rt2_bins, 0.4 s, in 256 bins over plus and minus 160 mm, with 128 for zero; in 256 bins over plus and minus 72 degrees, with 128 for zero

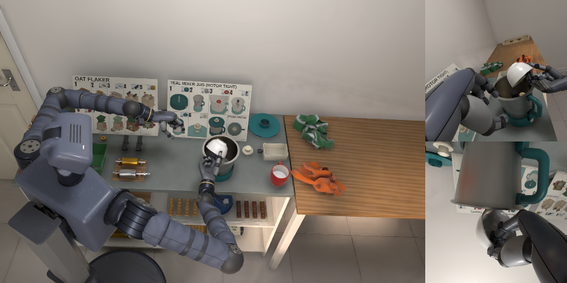R 562 -253 240, 79 -1 61, 47 66 -59, 0, tips 16 40 124, 24 54 125, 8 54 124, -10 43 56, -22 42 51. L 534 -58 273, 3 -53 -85, -74 56 -37, 20, tips 15 -22 124, 15 -72 125, 6 -43 74, -10 -40 66, -21 -39 60. Base. Camera -274 -640 1460, 56 28 -78, 50 -86 5

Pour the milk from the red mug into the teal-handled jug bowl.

0 128 128 128 128 128 128 255 128 128 128 128 128 128 128 128 128 128 128 128 128 128 128 128 128 128 128 128 128 201 128 128 128 128 128 128 128 128 128 128 128 128 128 128 128 128 128 128
